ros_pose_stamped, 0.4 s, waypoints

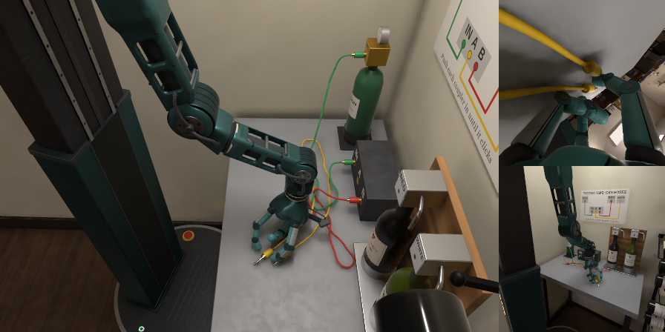R 327 -33 766, -24 -67 -71, -24 -66 71, 39, tips 0 29 107, 24 14 153, -24 14 152. Base. Camera 458 -484 1636, -23 61 -76, 95 33 -3
pose: {position: {x: 0.3274, y: -0.0329, z: 0.7660}, orientation: {x: 0.910, y: -0.158, z: -0.065, w: 0.378}}
gripper: {position: 0.0394}
thumb: {thumb_x: 0.0000, thumb_y: 0.0294, thumb_z: 0.1066}
index: {index_x: 0.0237, index_y: 0.0137, index_z: 0.1528}
middle: {middle_x: -0.0235, middle_y: 0.0136, middle_z: 0.1519}
base: {forward: 0.0000, left: 0.0000, turn_left: 0.000}

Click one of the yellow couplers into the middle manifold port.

pose: {position: {x: 0.3320, y: -0.0344, z: 0.7659}, orientation: {x: 0.910, y: -0.157, z: -0.065, w: 0.377}}
thumb: {thumb_x: 0.0000, thumb_y: 0.0292, thumb_z: 0.1060}
index: {index_x: 0.0233, index_y: 0.0130, index_z: 0.1530}
middle: {middle_x: -0.0241, middle_y: 0.0135, middle_z: 0.1512}
